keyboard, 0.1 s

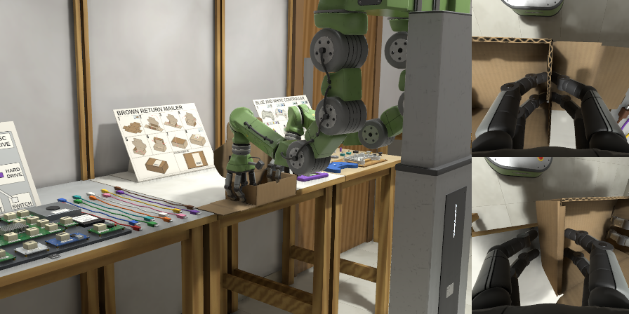R 156 467 2018, -28 91 -31, -61 -42 -67, 41, tips 18 -27 147, 18 29 147, -18 29 147, -18 -28 147. L 16 481 1866, -2 100 2, -67 0 -74, 0, tips 20 4 144, 18 -10 145, -18 -7 144, -18 7 144. Base. Camera 500, 0 18 98, 100 0 0

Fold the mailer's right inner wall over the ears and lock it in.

R> a2 r2 s2 i2 l2 x6 ring 0 1 -1
